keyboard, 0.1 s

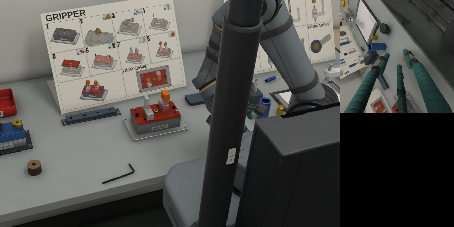R 248 885 1080, 41 79 45, 37 30 -88, 49. Base. Camera 951, 3 62 78, 100 -5 0

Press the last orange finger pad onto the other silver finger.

> f9 s1
